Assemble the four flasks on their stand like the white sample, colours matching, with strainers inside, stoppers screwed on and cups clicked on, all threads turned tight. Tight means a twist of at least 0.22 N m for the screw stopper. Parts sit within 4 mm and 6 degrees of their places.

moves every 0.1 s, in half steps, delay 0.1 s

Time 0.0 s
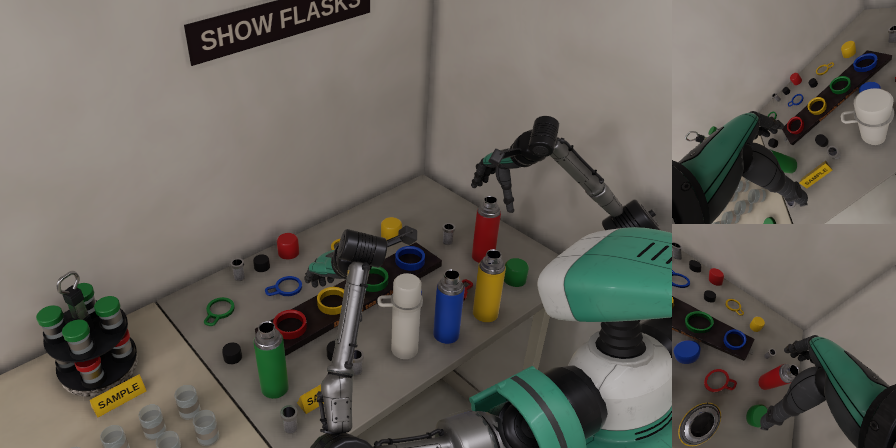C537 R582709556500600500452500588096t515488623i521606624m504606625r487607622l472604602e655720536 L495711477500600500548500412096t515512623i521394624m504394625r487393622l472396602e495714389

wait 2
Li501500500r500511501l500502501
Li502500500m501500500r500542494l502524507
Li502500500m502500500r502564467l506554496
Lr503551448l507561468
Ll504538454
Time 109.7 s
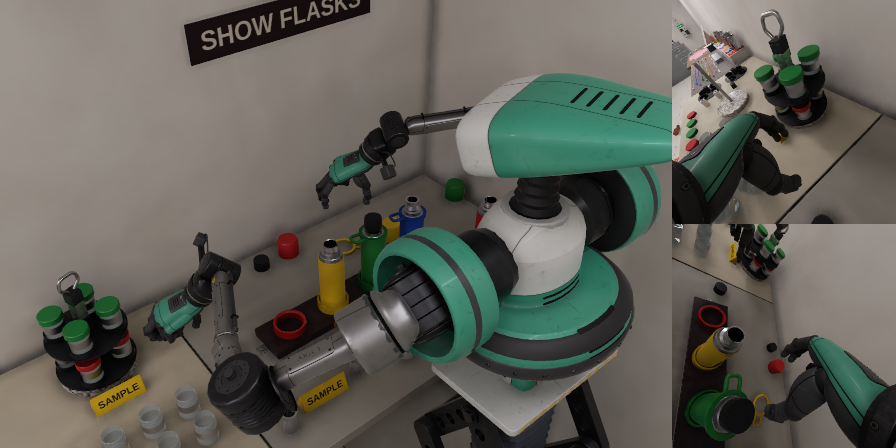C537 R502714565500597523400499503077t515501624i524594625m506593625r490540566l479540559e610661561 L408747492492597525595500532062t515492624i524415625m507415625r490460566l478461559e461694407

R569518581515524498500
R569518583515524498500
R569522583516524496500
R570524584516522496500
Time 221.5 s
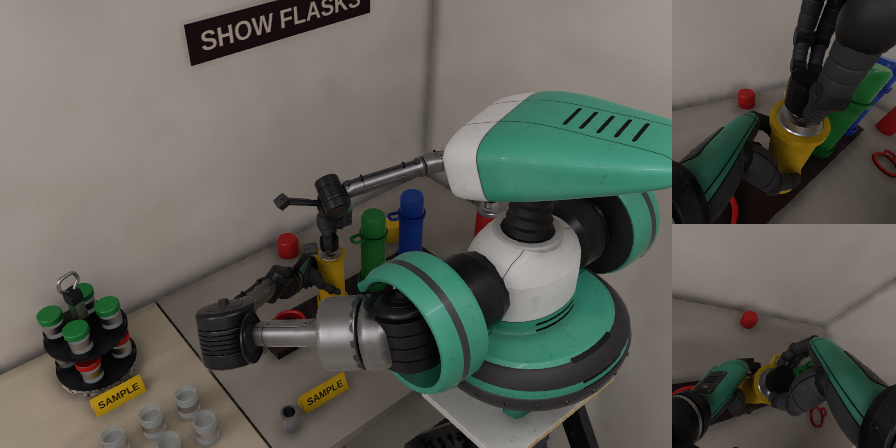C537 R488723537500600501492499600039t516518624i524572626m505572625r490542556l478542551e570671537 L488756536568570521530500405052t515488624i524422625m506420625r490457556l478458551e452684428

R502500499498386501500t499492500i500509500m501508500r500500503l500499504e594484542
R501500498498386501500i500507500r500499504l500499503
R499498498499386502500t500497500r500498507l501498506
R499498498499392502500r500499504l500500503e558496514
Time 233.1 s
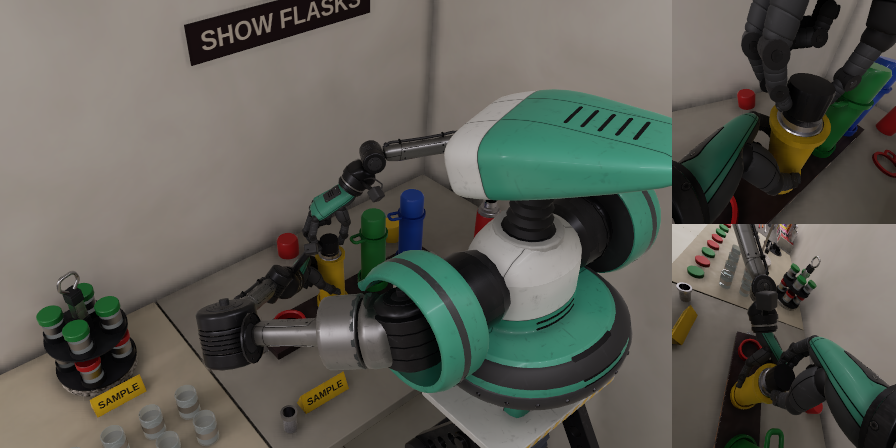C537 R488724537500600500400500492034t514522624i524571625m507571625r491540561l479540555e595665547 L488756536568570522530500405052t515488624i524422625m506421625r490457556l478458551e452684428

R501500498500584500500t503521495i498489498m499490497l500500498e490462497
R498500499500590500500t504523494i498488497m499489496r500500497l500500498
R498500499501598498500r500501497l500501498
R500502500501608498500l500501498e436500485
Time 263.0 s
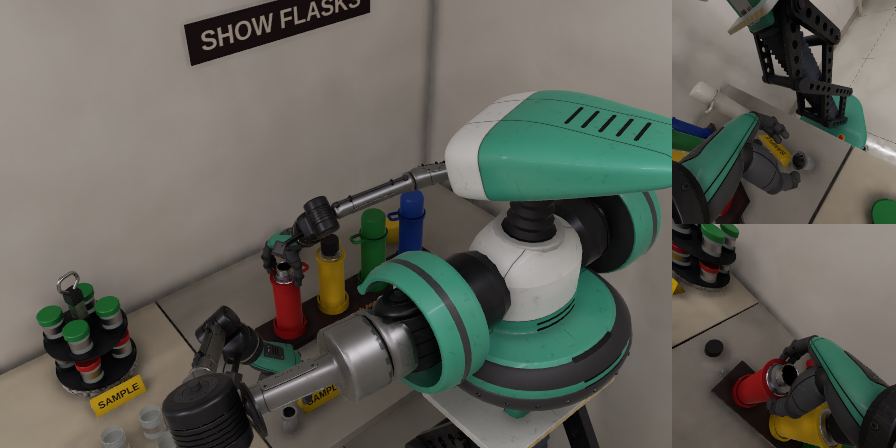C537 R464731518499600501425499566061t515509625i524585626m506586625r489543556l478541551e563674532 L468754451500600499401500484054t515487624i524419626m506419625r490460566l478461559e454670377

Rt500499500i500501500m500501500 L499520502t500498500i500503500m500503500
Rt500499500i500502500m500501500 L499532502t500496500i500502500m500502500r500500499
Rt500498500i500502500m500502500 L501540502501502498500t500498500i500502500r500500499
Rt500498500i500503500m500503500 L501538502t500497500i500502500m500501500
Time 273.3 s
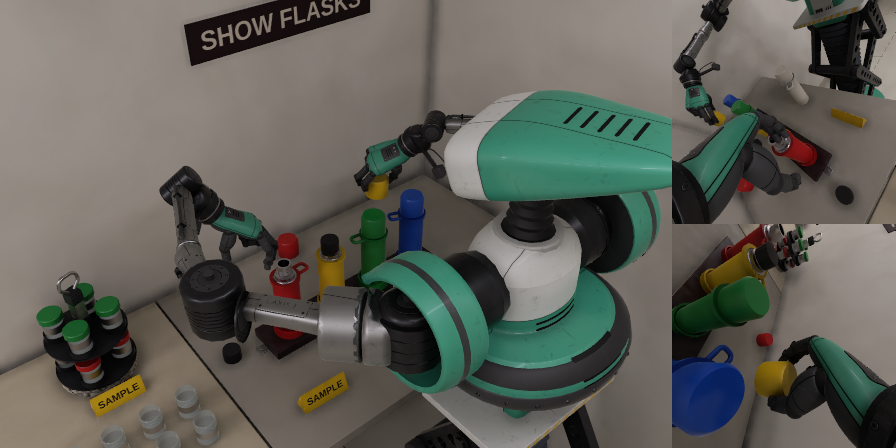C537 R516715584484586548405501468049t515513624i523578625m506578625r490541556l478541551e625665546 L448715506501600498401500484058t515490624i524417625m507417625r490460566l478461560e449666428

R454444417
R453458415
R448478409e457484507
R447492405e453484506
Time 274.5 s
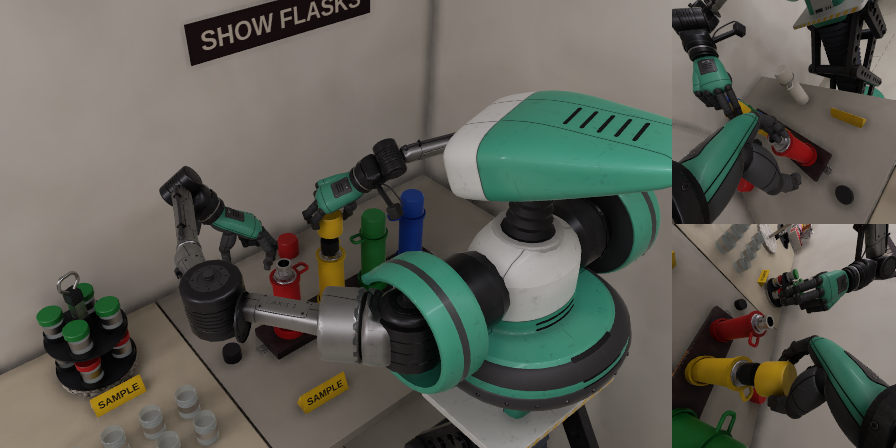C537 R488710536483586548405500467049t515513624i523578625m506578625r490543556l478542551e599664548 L448715506501600498401500484058t515490624i524417625m507417625r490460566l478461560e449666428

hold
hold
hold
R499504502498502501500
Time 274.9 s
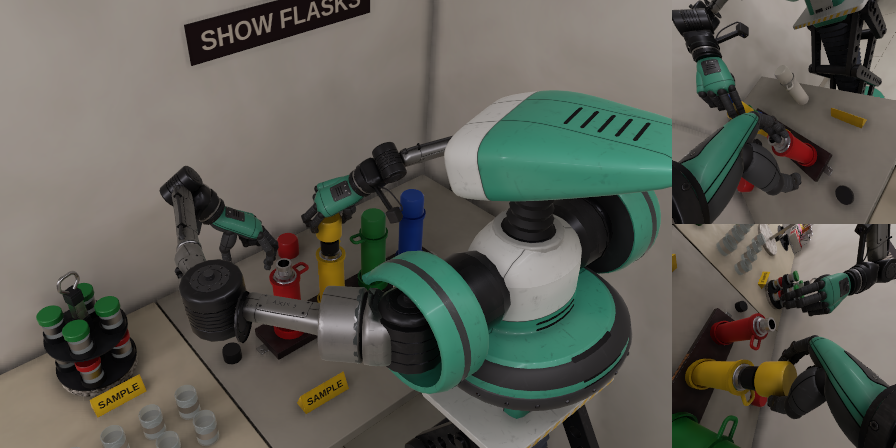C537 R488710536483586548406500467049t515513624i523578625m506578625r490543556l478542551e599664548 L448715506501600498401500484058t515490624i524417625m507417625r490460566l478461560e449666428

R501510504494502500500
R503516505493500502500
R501524502493500502500e506508500
R502534501e502508501
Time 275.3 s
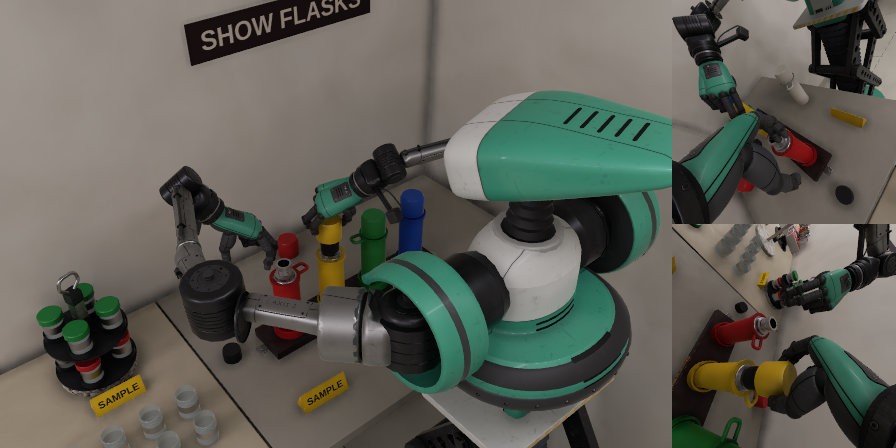C537 R489713536482588545405497468049t515513624i523578625m506578625r490543556l478542551e600665548 L448715506501600498401500484058t515490624i524417625m507417625r490460566l478461560e449666428

R500538500e498514499
R500540500
R498528501
R500526500
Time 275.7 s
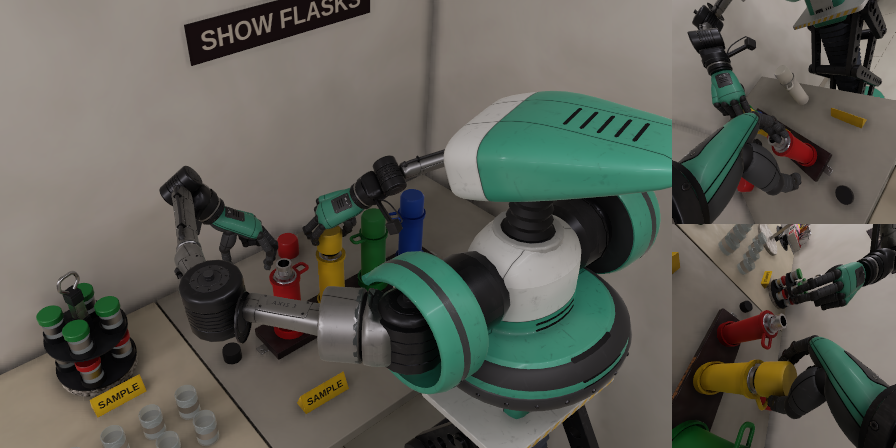C537 R488720536482588544405497468049t515513624i523578625m506578625r490543556l478542551e600668548 L448715506501600498401500484058t515490624i524417625m507417625r490460566l478461560e449666428

R501518498
R501514498
R500514500
R502518501
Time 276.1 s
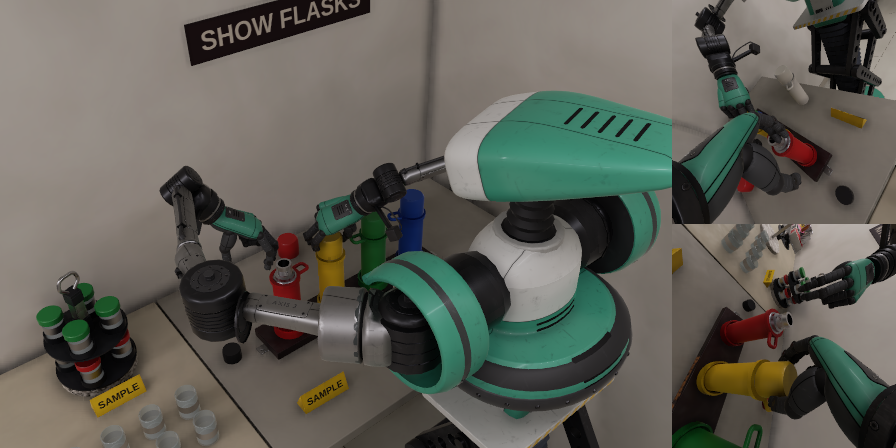C537 R488723536482588544405497468049t514513624i523577625m506578625r490543556l478542551e600670547 L448715505500600498401500484058t515490624i524417625m507417625r490460566l478461560e449666428

R501522502
R501526502
R501528504t507536492
R501528504t506536492
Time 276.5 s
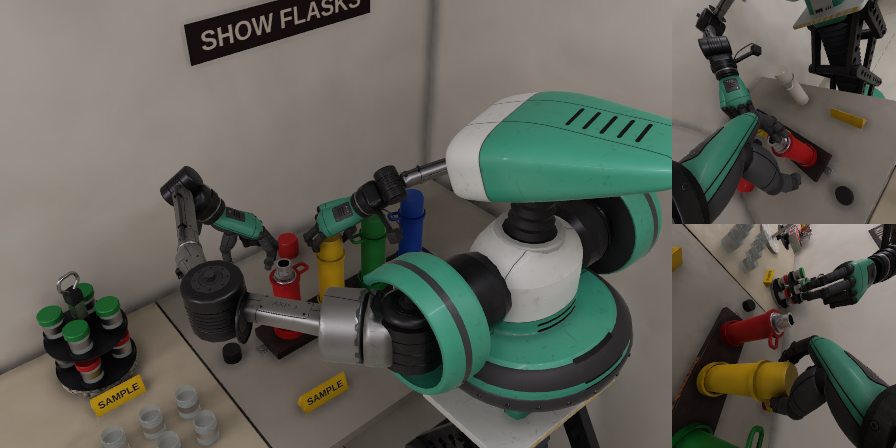C537 R488724536481588544405496468049t511513624i523577625m506577625r490543556l478542551e600671547 L448715505500600498401500484058t515490624i524417625m507417625r490460566l478461560e449666428

R501526504
R501518504
R500508506
R500500506
R501490504
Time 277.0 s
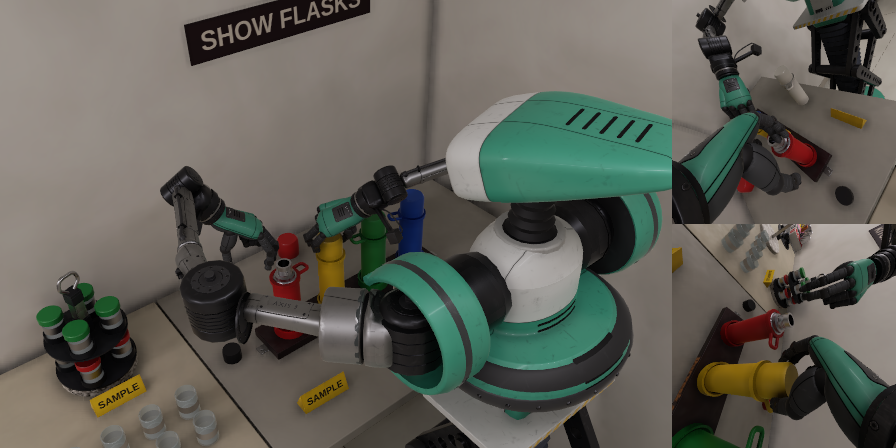C537 R488724536482588544405497468049t511513624i523577625m506577625r490543556l478542551e600671547 L448715505500600498401500484058t515490624i524417625m507417625r490460566l478461560e449666428

R501484502
R500480500
R501484498t502536491
hold
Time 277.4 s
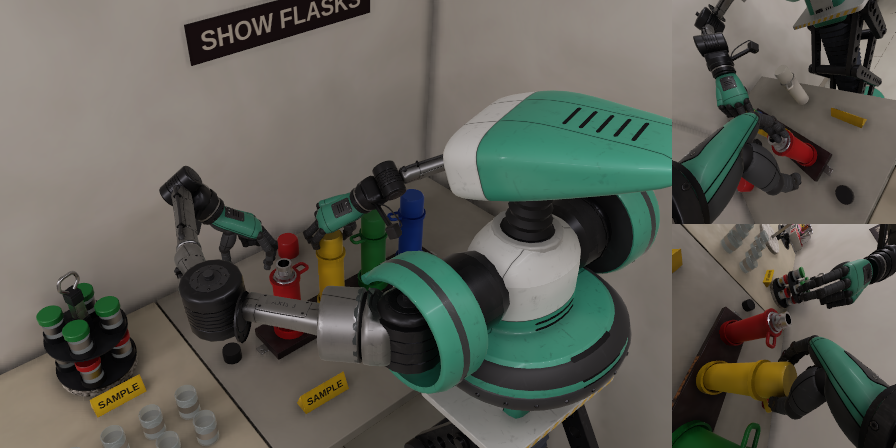C537 R488722537483588544405497468049t514513624i524577625m506577625r490543556l478542551e600669548 L448715506501600498401500484058t515490624i524417625m507417625r490460566l478461560e449666428

hold
hold
R500504500
R500510500
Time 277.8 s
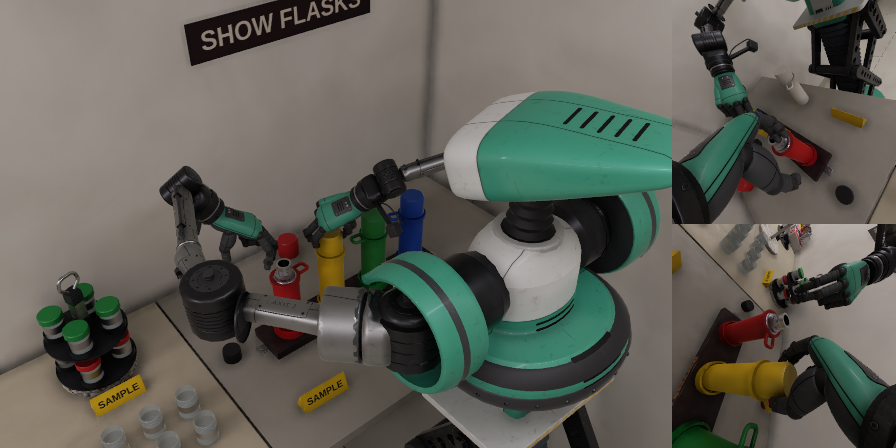C537 R488721536483588544405497468049t513513624i524577625m506577625r490543556l478542551e600669548 L448715506501600498401500484058t515490624i524417625m507417625r490460566l478461560e449666428

R501510498
R501506498t501527495i499487498m500486497
R501504498t500509499i500496499m500495499
Rt500499500i500501500m500501500
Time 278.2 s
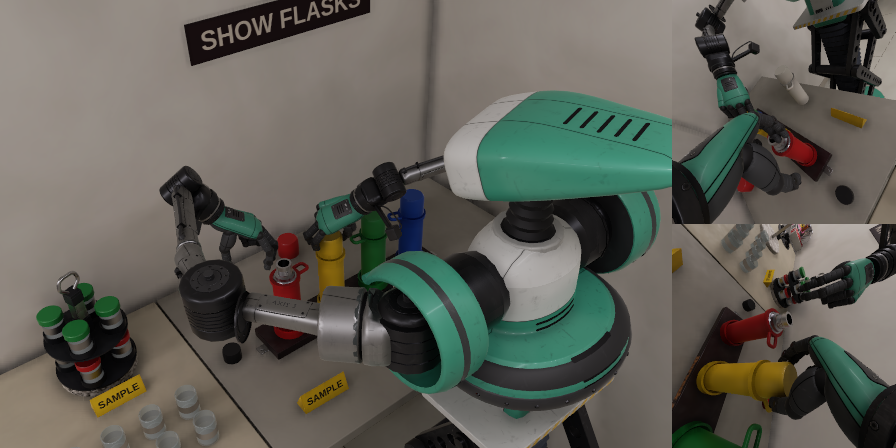C537 R488723536483588544405497468049t513513624i524577625m506578625r490543556l478542551e600670547 L448715506501600498401500484058t515490624i524417625m507417625r490460566l478461560e449666428

R502502501t500499500
Rt500499500i499502500m500502500
Rt500499500i500502500m500502500
R500500500t501495500i500506500m500506500r500499501l500499501
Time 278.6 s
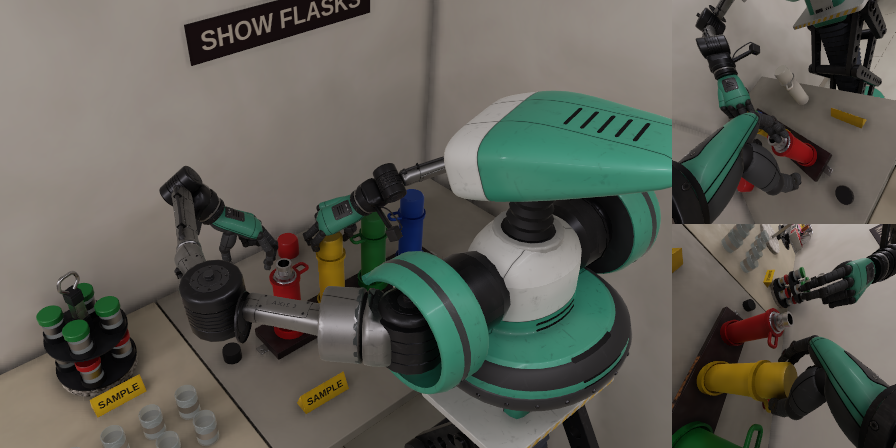C537 R489724536482588544405497468054t512510624i524579625m507580625r490543556l478542551e600671547 L448715505501600498401500484058t515490624i524417625m507417625r490460566l478461560e449666428

Rt502491500i500511500m500510500r500499502
Rt502491500i500512500m500511500r500498506l501498505
Rt501495500i500507500r500499504l501499504
Rt501499500i500503500r500497504l501498504
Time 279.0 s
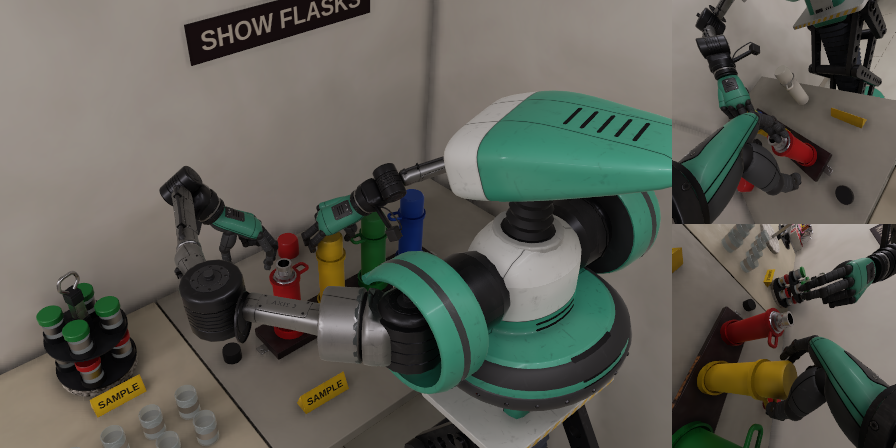C537 R488724536483588544405497468074t514501624i524591626m507591626r490541560l478540554e600671547 L448715506501600498401500484058t515490624i524417625m507417625r490460566l478461560e449666428

R501494498r500498503l501498503
R500480500r500499503
R501464502500502500500r500500502l500500502e501476502
R501450511496504499500
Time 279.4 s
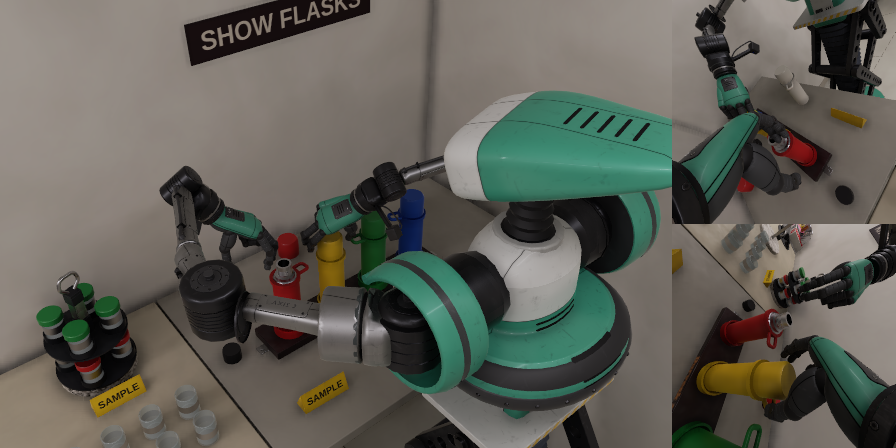C537 R488721536482588544405497468076t515501624i524592626m507592625r490539564l479538558e600668548 L448715506501600498401500484058t515490624i524417625m507417625r490460566l478461560e449666428

R501446521492506498500r500501502
R499456535488508497500l500501501
R500474552483512493500
R502494569477518492500
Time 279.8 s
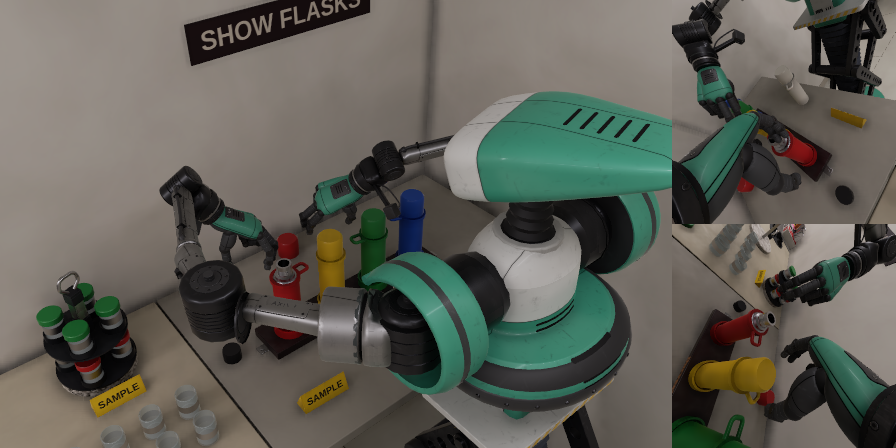C537 R489712540485590540404497472076t515501624i524592626m507592625r490540565l479539559e600665548 L448715505501600498401500484058t515490624i524417625m507417625r490460566l478461560e449666428

R501508581473522493500
R500520585473522493500
R500532585472522495500
R501550579474520495500e483522495
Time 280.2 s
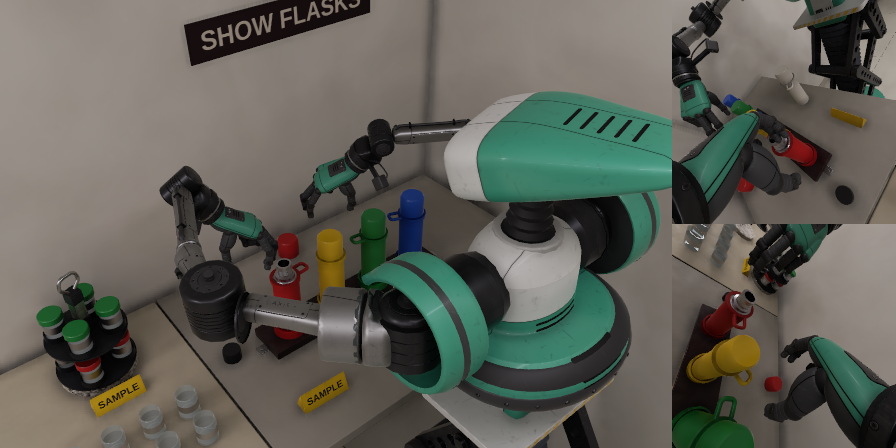C537 R489714557496597522401499488076t515501624i524592626m507592625r490540566l478539559e598667548 L448715506500600498401500484058t515490624i524417625m507417625r490460566l478461560e449666428

R503566571476520496500
R502572563480516499500
R502570552484514500500
R502556540489512501500
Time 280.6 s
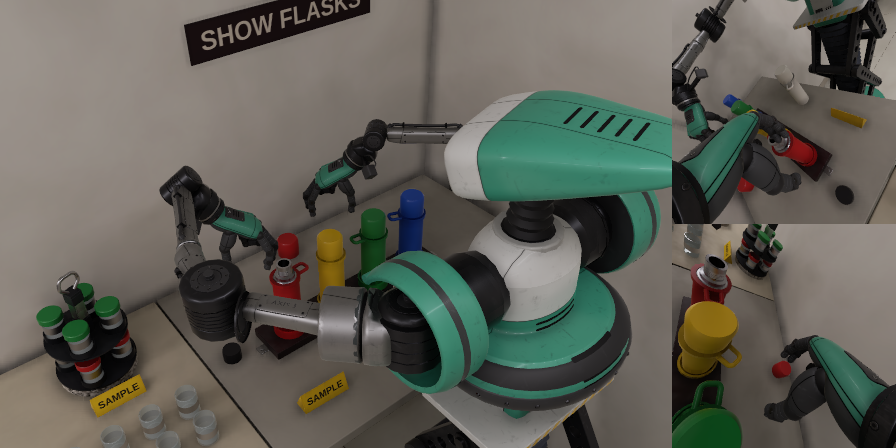C537 R490728571500600505400500501076t515501624i524592626m507592625r490540566l478539559e593674546 L448715506500600498401500484058t515490624i524417625m507417625r490460566l478461560e449666428

R501538527494508500500
R501518513
hold
R498498499500500500500
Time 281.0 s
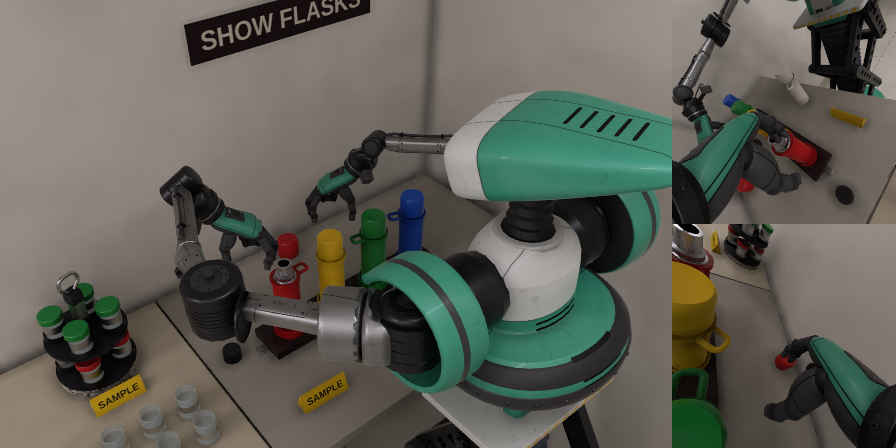C537 R490735576500600500400500506076t515501624i524592626m507592625r490540566l478539559e591677545 L448715506501600498401500484058t515490624i524417625m507417625r490460566l478461560e449666428

R500498500
hold
B500500502
B501502510
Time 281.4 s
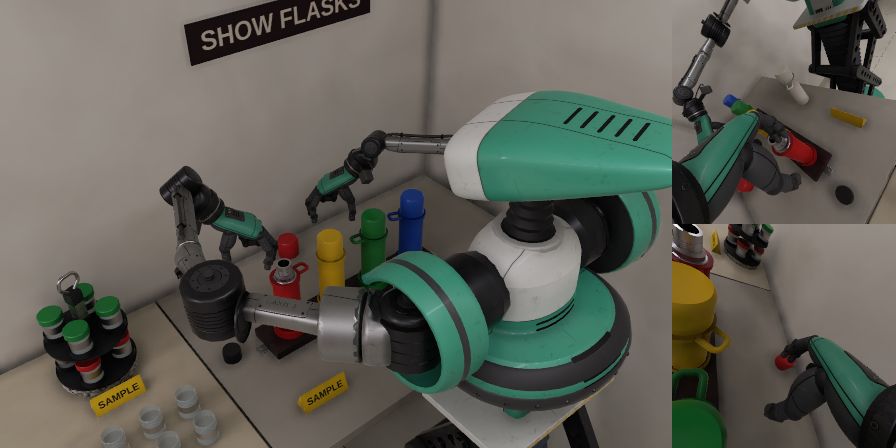C537 R490735576500600500400500506076t515501624i524592626m507592625r490540566l478539559e591677545 L448715506501600498401500484058t515490624i524417625m507417625r490460566l478461560e449666428

B502504523
B503506538
B503508552
B504511563
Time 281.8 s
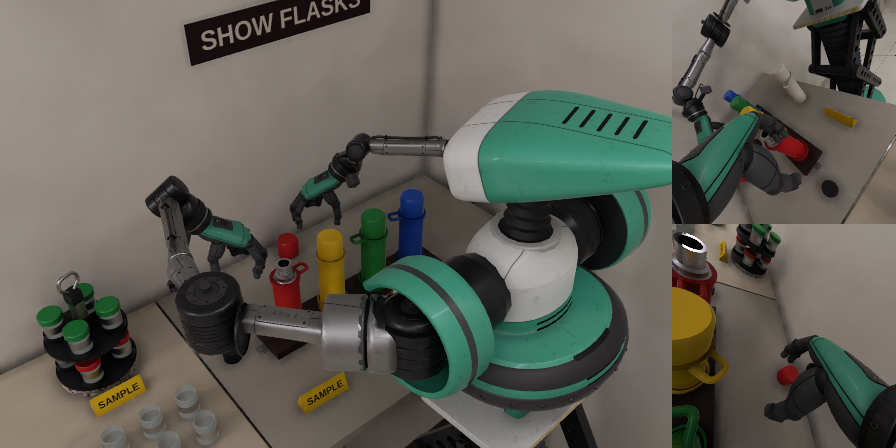C537 R474735567500600500400500496076t515501624i524592626m507592625r490540566l478539559e578677546 L440715493501600498403500474058t515490624i524417625m507417625r490460566l478461560e448666416

B505512570
B505513575
B505513576
B504512574
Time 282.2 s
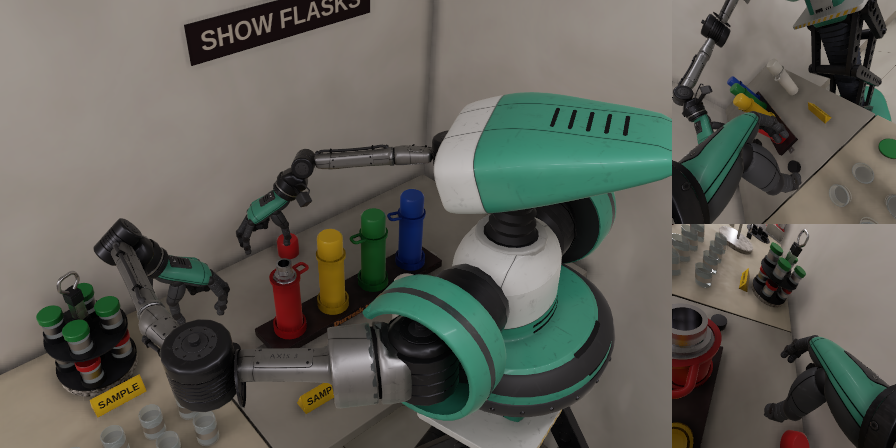C537 R444735543500600500403500475076t515501624i524592626m507592625r490540566l478539559e549677544 L425715463501600498411500454058t515490624i524417625m507417625r490460566l478461560e450666390

B504511569
B504510561
B504508550
B502506537
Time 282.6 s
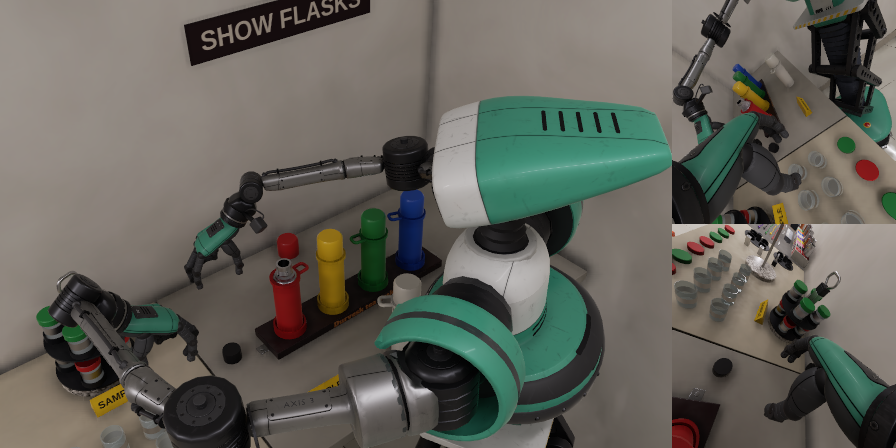C537 R423735518500600500409501458076t515501624i524592626m507592625r490540566l478539559e526677538 L419715436501600499421500439058t515490624i524417625m507417625r490460566l478461560e457666368

B501504522
hold
hold
hold
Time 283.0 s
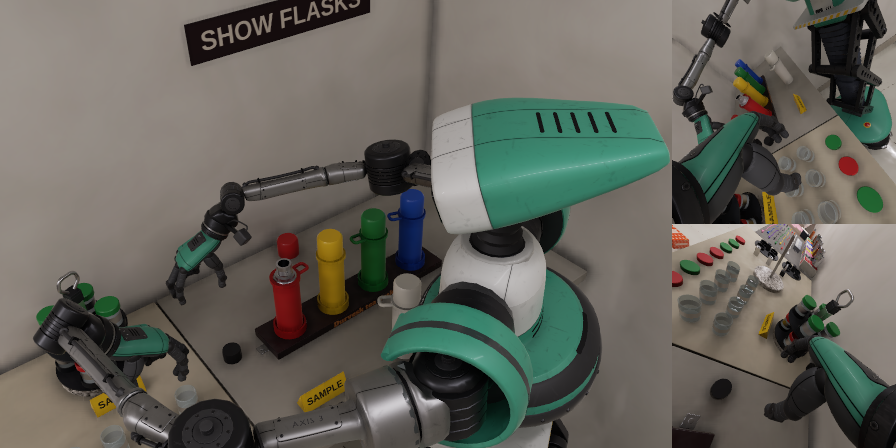C537 R419735512500600500411500454076t515501624i524592626m507592625r490540566l478539559e522677536 L418715430501600499423500436058t515490624i524417625m507417625r490460566l478461560e459666364

hold
hold
hold
hold
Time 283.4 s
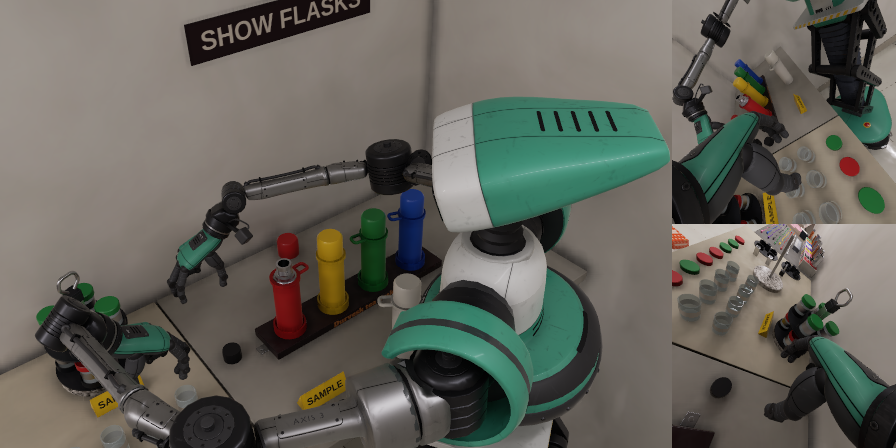C537 R419735512500600500411500454076t515501624i524592626m507592625r490540566l478539559e522677537 L418715430501600499423500436058t515490624i524417625m507417625r490460566l478461560e459666364

hold
hold
R502502499500506500500t500505500i500496500m500496500
R505506495500512500500t500506500m500495500
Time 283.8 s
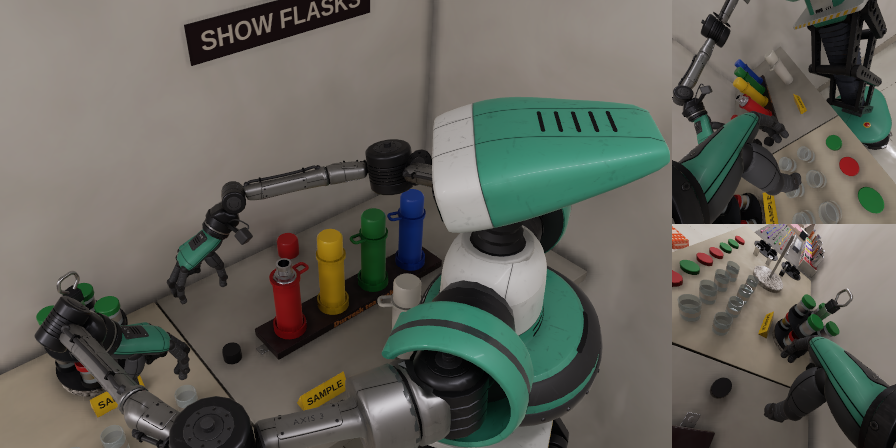C537 R419735512500600500411500455076t515501624i524592626m507592625r490540566l478539559e522677536 L419715430501600499423500436058t515490624i524417625m507417625r490460566l478461560e459666364

R508512492500518500500t500506500i500496500m500495500
R511516491500524500500i500496500m500496500
R513522489500532500500t500506500i500497500
R516524486500536500500t500501500i500499500
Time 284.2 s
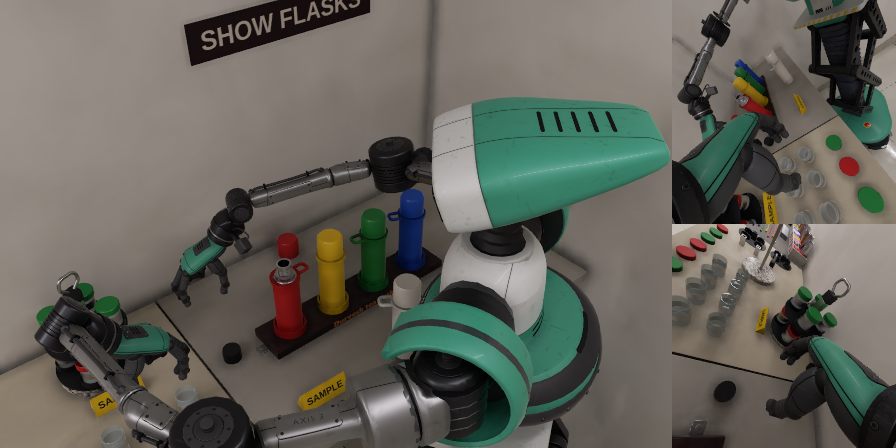C537 R421739510500600500404500472062t515508624i524586626m507586626r490540566l478539559e524677539 L418715430501600499423500436058t515490624i524417625m507417625r490460566l478461560e459666364

R516528486500540500500i500499500
R516528486500540500500
R517530484500540500500
R517530484500540500500
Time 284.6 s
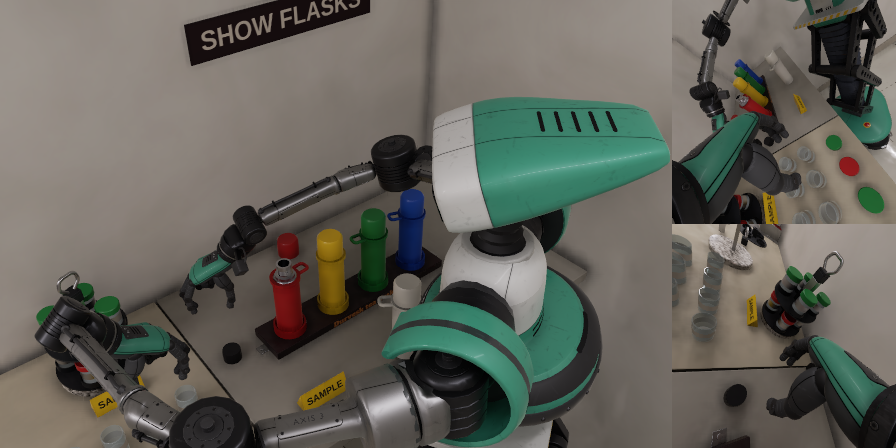C537 R424744508500600500400500496061t515509624i524586626m507586626r490540566l478539559e525677540 L419715430501600499423500436058t515490624i524417625m507417625r490460566l478461560e459666364

R517532484500540500500
R517532484500540500500e489514487
R516534486500540500500
R514532485500538500500
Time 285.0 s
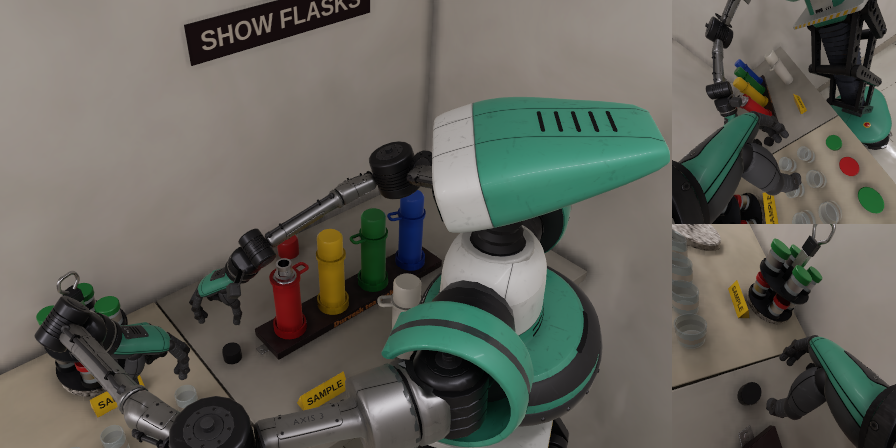C537 R428751504500600500404500528062t515509624i524585626m507586626r490540566l478539559e524681538 L419715430501600499423500436058t515490624i524417625m507417625r490460566l478461560e459666364

R514534485500536500500
R513532489502532501500
R511530491502524501500
R508526494500516500500
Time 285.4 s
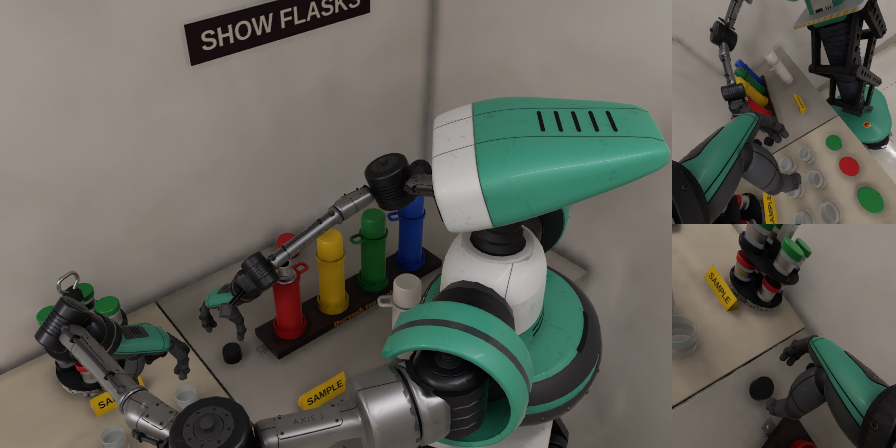C537 R430758502499600501413499549062t515509624i524585626m507586626r490540566l478539559e522686534 L418715430501600499423500436058t515490624i524417625m507417625r490460566l478461560e459666364

R505516497500508500500
hold
R500500500500500500500
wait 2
R501506498
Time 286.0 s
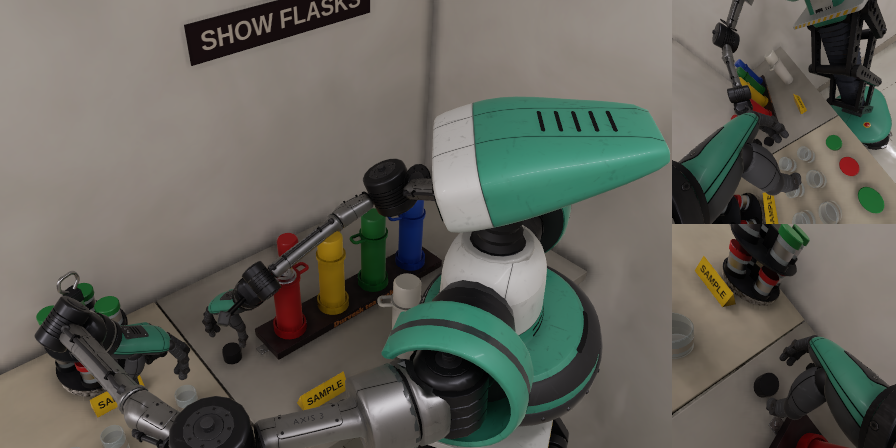C537 R431760501499600500415499552062t515509624i524585626m507586626r490540566l478539559e522687533 L419715430501600499423500436058t515490624i524417625m507417625r490460566l478461560e459666364

R501514498t500502500i500498500m500497500
R500524500t500504500i500499500m500498500
R500530500t500510500i500496500m500496499r500500498l500500499
R501536498t500502500i500499500m500499500r500500501l501500500e495510488
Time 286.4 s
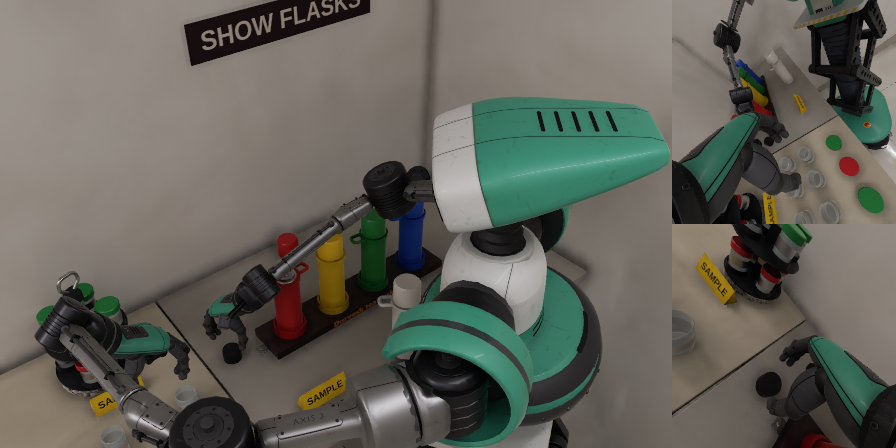C537 R431763501499600500414499552059t515510624i524584626m507584626r490540566l478539559e522689532 L419715430501600499423500436058t515490624i524417625m507417625r490460566l478461560e459666364

R500538500t500501500i500498500m500497500r500500501
R500532500t500503500i500495500m500495500l500500501
R502526501
R500514500i500495500m500495500
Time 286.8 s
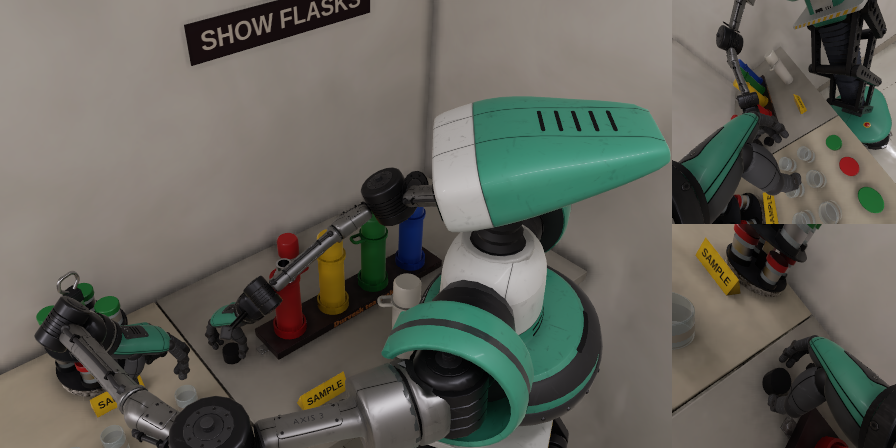C537 R431771501500600500414499552051t515514624i524581626m506580625r490540566l479539559e521691529 L418715430501600499423500436058t515490624i524417625m507417625r490460566l478461560e459666364

R500506500t500504500i500495500m500495500
R500502500i500495500m500495500
Rt500504500i500494500m500495500
Rt499500500i500494500m500498500
